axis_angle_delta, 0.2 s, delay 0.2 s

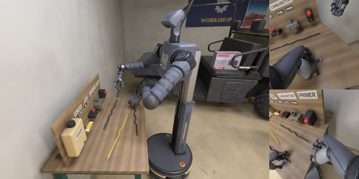R 465 -227 106, -36 68 -64, 90 8 -42, 21, tips 15 29 124, 21 65 125, 4 65 125, -12 65 122, -27 68 110. L 361 -35 4, -3 -31 -95, -99 10 0, 11, tips 17 -28 107, 17 -65 108, 6 -43 74, -10 -40 66, -22 -39 60. Base. Camera 492 964 655, -12 -89 -44, -99 15 -2

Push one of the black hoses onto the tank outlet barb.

right position: 0.0 0.0 0.0; gripper: 2.1; thumb: 0.0 0.0 0.0; index: 0.0 0.1 0.0; middle: 0.0 -0.1 0.1; ring: 0.0 0.1 0.0; little: 0.0 -0.1 0.0
left position: 0.0 -0.1 -0.9; rotation: -0.05 -0.65 0.76 0.3; gripper: 0.3; thumb: 0.0 -0.5 0.0; index: 0.1 0.8 0.0; middle: 0.0 -0.1 0.0; ring: 0.0 0.0 0.0; little: 0.1 0.0 0.0
base: 0.0 0.0 0.0
